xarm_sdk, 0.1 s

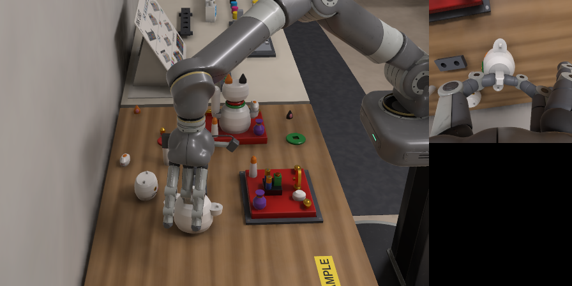R 657 336 98, 1 5 -100, 20 98 5, 9, tips 0 -19 157, 30 117 163, 0 13 159, -30 116 163. Base. Camera 647 1365 904, -3 -84 -54, -100 4 0
arm.set_servo_cartesian([657.0, 336.1, 97.7, 177.3, 0.0, 168.7])
arm.set_gripper_position(53)
arm.move_thumb(0.0, -19.3, 156.9)
arm.move_index(30.3, 117.1, 163.3)
arm.move_middle(0.0, 13.4, 158.7)
arm.move_ring(-30.3, 116.1, 163.4)
base.move(0.0, 0.0, 0.0)

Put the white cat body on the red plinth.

arm.set_servo_cartesian([644.7, 329.6, 129.5, 177.3, 0.0, 162.7])
arm.set_gripper_position(0)
arm.move_thumb(0.0, -2.6, 148.0)
arm.move_index(30.3, 109.1, 169.3)
arm.move_middle(0.0, -10.8, 142.9)
arm.move_ring(-30.3, 108.1, 168.4)
